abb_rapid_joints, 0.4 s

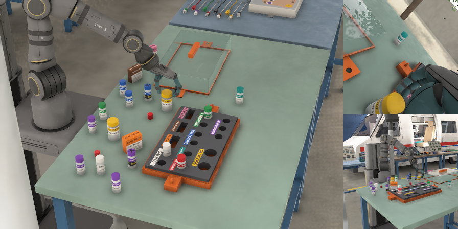R joints 26 -10 47 127 -1 23 14, 424 149 71, -1 0 -100, 99 17 -1, 40, tips 13 13 105, 17 65 105, 3 66 105. Torso joints 465. Camera 1003 -1361 1120, -29 77 -58, 94 34 -1
MoveAbsJ [26.4,-9.9,47.4,127.4,-0.9,23.4,13.9], vmax, fine, tool0;
g_MoveTo 39.8;
Set_thumb [12.8,13.1,104.5];
Set_index [17.4,65.0,105.0];
Set_middle [3.2,66.1,105.3];
Set_torso [464.7];

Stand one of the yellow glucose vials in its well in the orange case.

MoveAbsJ [27.0,-9.2,48.1,127.9,-2.1,22.3,14.9], vmax, fine, tool0;
g_MoveTo 26.6;
Set_thumb [12.6,18.2,104.5];
Set_index [17.4,59.4,105.0];
Set_middle [3.2,59.5,105.3];
